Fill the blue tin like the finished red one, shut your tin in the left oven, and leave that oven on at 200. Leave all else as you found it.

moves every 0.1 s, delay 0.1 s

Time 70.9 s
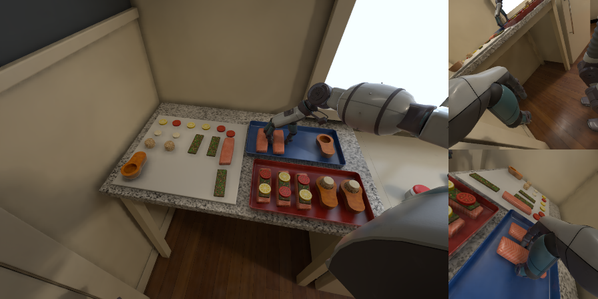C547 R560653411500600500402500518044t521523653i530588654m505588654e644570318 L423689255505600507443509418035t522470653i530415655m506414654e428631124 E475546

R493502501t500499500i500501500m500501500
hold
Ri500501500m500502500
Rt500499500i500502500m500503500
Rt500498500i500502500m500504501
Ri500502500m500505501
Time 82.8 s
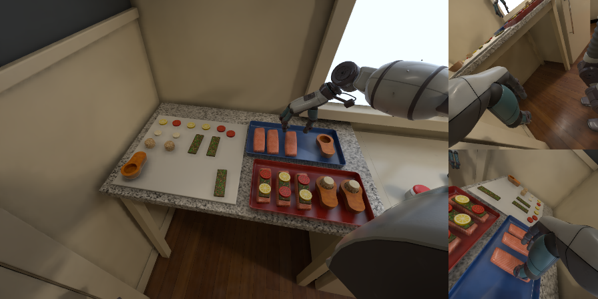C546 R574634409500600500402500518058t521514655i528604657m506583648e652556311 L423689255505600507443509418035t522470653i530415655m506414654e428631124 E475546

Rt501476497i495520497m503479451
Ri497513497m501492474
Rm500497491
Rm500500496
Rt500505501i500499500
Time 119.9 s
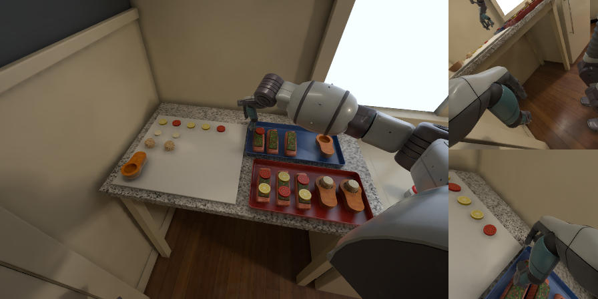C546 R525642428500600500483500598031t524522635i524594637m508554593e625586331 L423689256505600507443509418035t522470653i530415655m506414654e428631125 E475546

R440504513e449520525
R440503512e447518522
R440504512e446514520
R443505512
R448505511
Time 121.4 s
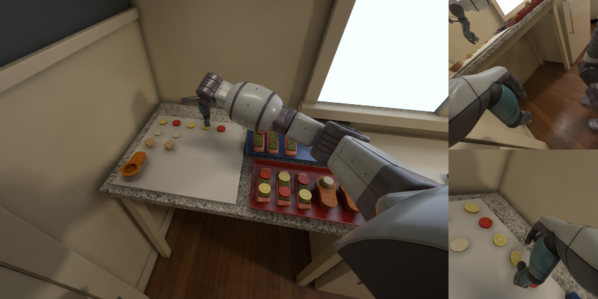C546 R478647437500600500482500598031t524522635i524594637m508554593e580599348 L423689256505600507443509418035t522470653i530415655m506414654e428631125 E475546

R499521501
R499517500e499504498
R500515500e500503499
R500511500
R500511500
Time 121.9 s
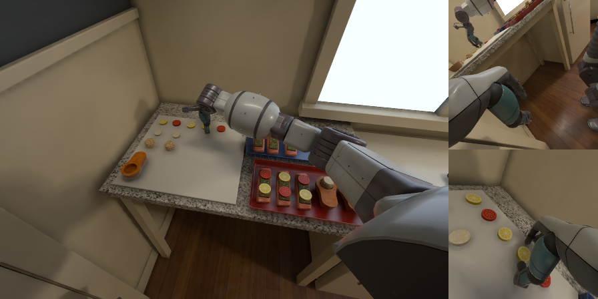C546 R478656437500600500483500598031t524522635i524594637m508554593e579602346 L423689255505600507443509418035t522470653i530415655m506414654e428631124 E475546

hold
hold
hold
Rt500504498i500497499
Rt500505498i500495499
hold
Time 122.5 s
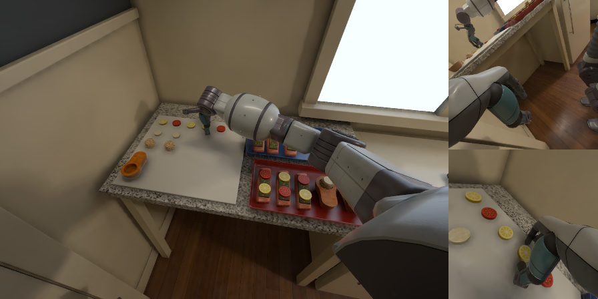C546 R478657437500600501483499598030t524523635i524593636m508554593e579603346 L423689255505600507443509418035t522470653i530415655m506414654e428631125 E475546

R500503499t500503499i500495500
Rt500504500i500495500
hold
Rt501499500i500500501
R500502500t501500499i500499500m500500498
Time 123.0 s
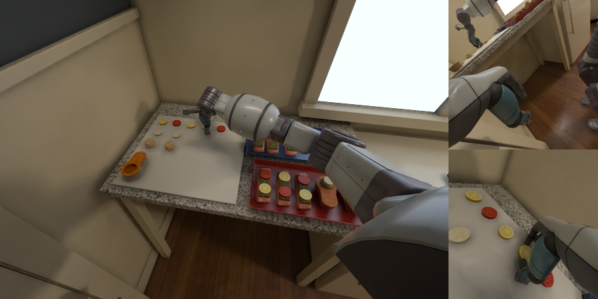C546 R478658437500600500483499598021t524529633i525586634m508554593e579603346 L423689255505600507443509418035t522470653i530415655m506414654e428631125 E475546

Rm500500496
Rt500502500
Rm500500496
Rm500500497
Ri500498501m500500497
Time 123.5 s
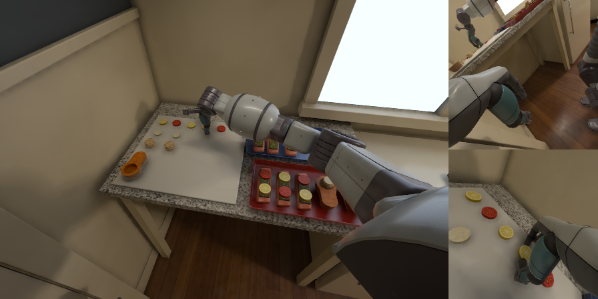C546 R478658437500600500483500598021t524529633i525586634m508554589e579603346 L423689255505600507443509418035t522470653i530415655m506414654e428631124 E475546

R500501500
R500495500i500498500
R500487500
R500474500
R502465499
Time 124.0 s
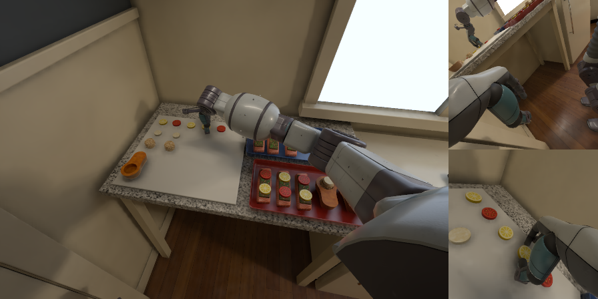C547 R478656437500600500483500598020t524529633i525586635m508554586e579602346 L423689255505600507443509418035t522470653i530415655m506414654e428631124 E475546

R513464493500499500500
R527469487500498500500e534485497
R545481479499495500500e553485489
R557493474499492500500e564486480
R564502470499491500500t499502499i500497499e570486473
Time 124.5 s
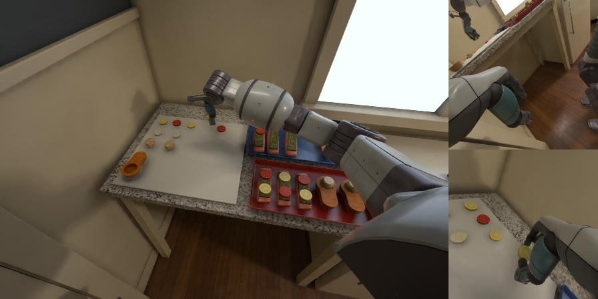C546 R487640433500600501479499598020t524529633i525586635m508554586e592596346 L423689256505600507443509418035t522470653i530415655m506414654e429631124 E475546

R564502470499492500500e570481470
R564502470499492500500e568475468
R563503470499492500500e565469466
R561502471499492500500
R557501473499493500500
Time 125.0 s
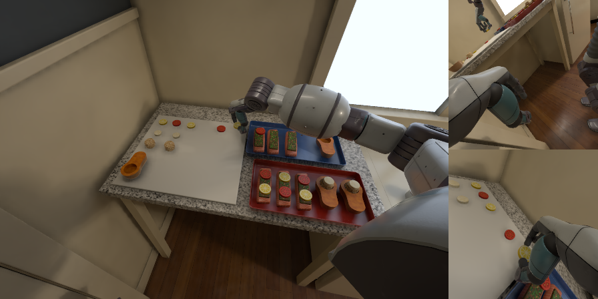C547 R518641418500600501466499594019t524530633i525586635m508554586e625586330 L423689255505600507443509418035t522470653i530415655m506414654e428631124 E475546

R546502478499494500500
R533502484499496500500
R517501492
R507501498
hold
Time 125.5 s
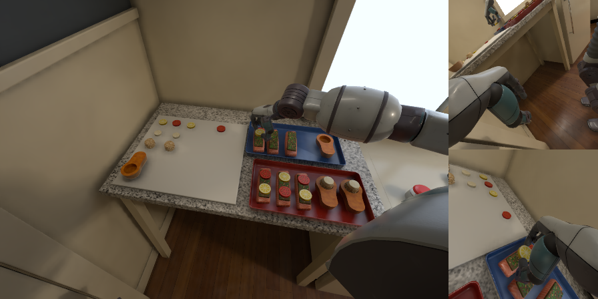C546 R538642408500600501458499591019t524530633i525585635m508554586e643571319 L423689255505600507443509418035t522470653i530415655m506414654e428631124 E475546

R500501500499500500500
hold
hold
R500511500
R500521501
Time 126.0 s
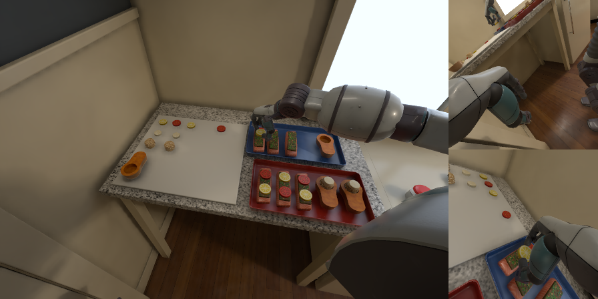C546 R538642408500600500458500591019t524530633i525585635m508554586e644571318 L423689255505600507443509418035t522470653i530415655m506414654e428631124 E475546

R500525500
R500518501
R501514501
R501512500i500498500
R500508499t500501500i500499500
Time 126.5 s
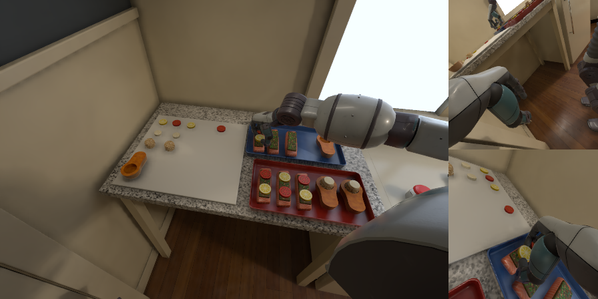C547 R538651409500600500458500591019t524530633i525585635m508554586e642575318 L423689255505600507443509418035t522470653i530415655m506414654e428631124 E475546

R499504499t500499500i500501500
hold
R500501500t500498500
Ri500501500
Rt500496500i500503500
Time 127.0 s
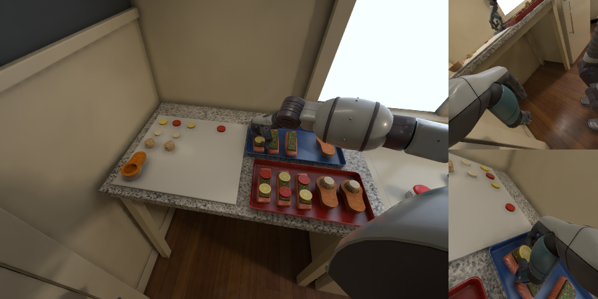C546 R538653408500600500458500591021t524529633i525587635m508554586e642576318 L423689255505600507443509418035t522470653i530415655m506414654e428631124 E475546

Ri499504500
Rt500499500i499502500
Rt500498500i499504500m500500501
Ri499504500m500500504
Ri500504500m500500505
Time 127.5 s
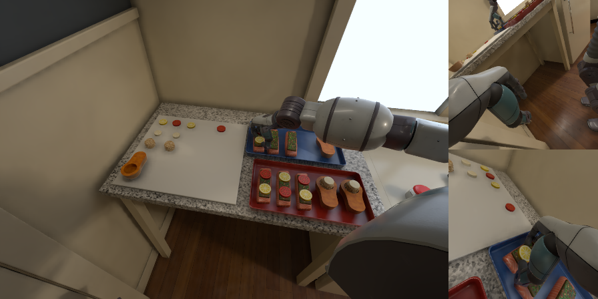C546 R539653408500600500458500591026t523526633i525590635m508554586e642576318 L423689255505600507443509418035t522470653i530415655m506414654e428631124 E475546

R500499500t501500500i500502500m500500505
R500492500t501500500
R499482500i500499500
R494472502i500498500
R487469505t500499502i500499502
